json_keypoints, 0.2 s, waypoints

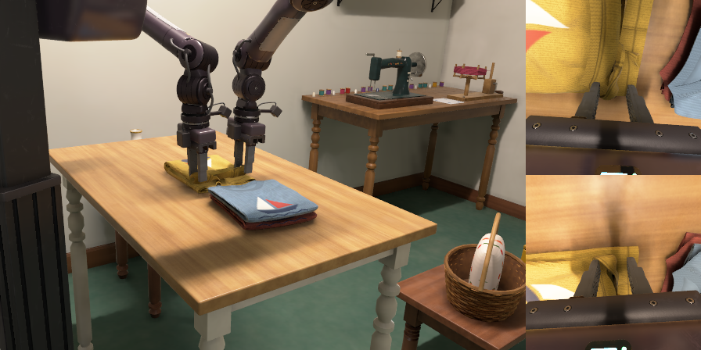R 456 -152 821, -3 1 -100, -43 -90 0, 36. L 336 -93 820, 4 -2 -100, -43 -90 0, 36. Base. Camera -614 -772 1211, 84 44 -32, 48 -88 5
{"right": {"points": [460.3, -153.1, 940.5, 468.3, -126.3, 820.5, 444.0, -176.8, 820.7]}, "left": {"points": [330.6, -90.3, 939.4, 323.5, -118.4, 819.6, 347.7, -68.0, 819.4]}, "base": [0.0, 0.0, 0.000]}

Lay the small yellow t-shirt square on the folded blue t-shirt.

{"right": {"points": [460.5, -152.1, 941.8, 462.9, -137.7, 819.5, 439.0, -188.1, 826.0]}, "left": {"points": [329.7, -89.5, 941.4, 316.9, -129.9, 825.6, 341.6, -79.4, 819.1]}, "base": [0.3, 0.1, 0.000]}
